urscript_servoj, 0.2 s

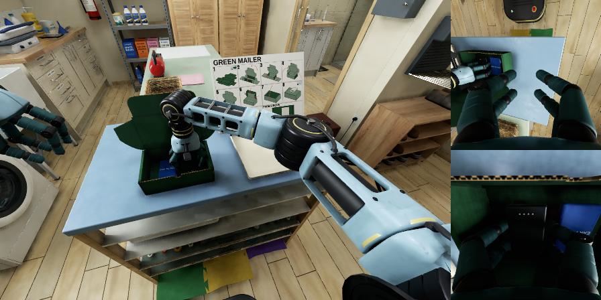R joints 86 7 -83 64 -97 93 146, 541 -1 910, 1 0 -100, 0 100 0, 53, tips 18 -34 131, 19 35 131, -19 36 131, -19 -34 131. L joints 96 56 -66 86 -74 111 128, 485 276 1100, -1 -27 -96, 0 96 -27, 29, tips 19 23 131, 19 -22 131, -19 -23 131, -19 22 131. Torso joints 646. Base. Camera 134 -19 1350, 69 -18 -70, -25 -97 0
servoj([1.4951, 0.1164, -1.4549, 1.1085, -1.6937, 1.6232, 2.5505]) # right
rq_move(134) # right
set_thumb([0.018, -0.034, 0.131]) # right
set_index([0.019, 0.035, 0.131]) # right
set_middle([-0.019, 0.036, 0.131]) # right
set_ring([-0.019, -0.034, 0.131]) # right
servoj([1.6777, 0.9716, -1.1489, 1.5031, -1.2890, 1.9358, 2.2266]) # left
rq_move(188) # left
set_thumb([0.019, 0.023, 0.131]) # left
set_index([0.019, -0.022, 0.131]) # left
set_middle([-0.019, -0.023, 0.131]) # left
set_ring([-0.019, 0.022, 0.131]) # left
set_torso([0.646])
set_base([0.000, 0.000, 0.0000])

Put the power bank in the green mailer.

servoj([1.4930, 0.1170, -1.4563, 1.1086, -1.6947, 1.6222, 2.5583]) # right
rq_move(125) # right
set_thumb([0.018, -0.037, 0.131]) # right
set_index([0.019, 0.038, 0.131]) # right
set_middle([-0.019, 0.039, 0.131]) # right
set_ring([-0.019, -0.037, 0.131]) # right
servoj([1.6782, 0.9705, -1.1490, 1.5021, -1.2892, 1.9362, 2.2268]) # left
set_middle([-0.019, -0.022, 0.131]) # left
set_base([0.000, 0.000, 0.0001])
